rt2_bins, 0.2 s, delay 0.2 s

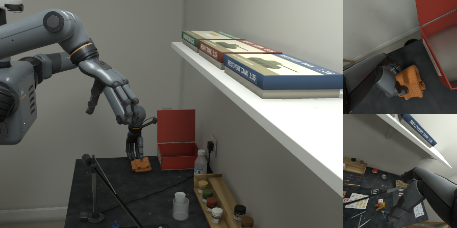R 448 -481 539, -1 -1 -100, 91 -42 0, 96, tips 17 -13 122, 29 106 123, 6 107 125, -18 107 121. L 538 318 60, 16 -39 -91, 32 -85 42, 49, tips 17 -17 125, 27 -82 126, 6 -83 126, -16 -80 123. Base. Camera 486 -1364 822, 11 94 -31, 99 -11 3

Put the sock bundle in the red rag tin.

0 128 128 128 128 128 128 0 128 128 128 128 128 128 128 128 128 128 128 128 130 124 133 143 124 77 0 128 128 128 128 128 128 128 127 128 127 125 126 128 128 128
